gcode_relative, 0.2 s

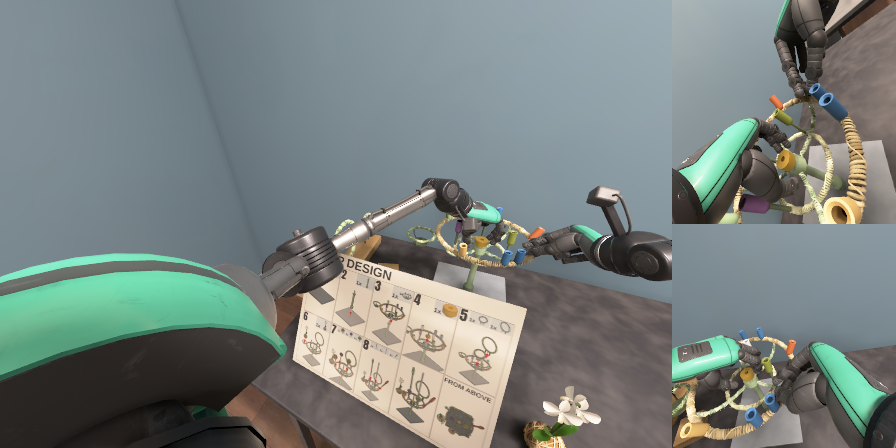R 692 112 245, 3 72 -70, 100 -4 0, 0, tips 14 37 124, 24 51 126, 6 51 126, -10 41 66, -21 39 60. L 719 218 200, 25 0 -97, -76 62 -19, 44, tips 13 -16 124, 25 -74 126, 6 -75 126, -10 -41 65, -22 -39 59. Base. Head 48 28. Camera 113 68 608, 53 66 -53, 74 -67 -9

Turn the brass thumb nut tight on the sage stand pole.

T1 M100 (thumb) 0.6 3.1 0.7
T1 M100 (index) 0.0 -1.0 -0.4
T2 G91 G1 X0.9 Y1.3 Z-0.1 A0.0 B0.1 C6.7 S39.5
T2 M100 (ring) 0.0 0.0 0.9
M100 (base) 0.1 0.0 -0.1
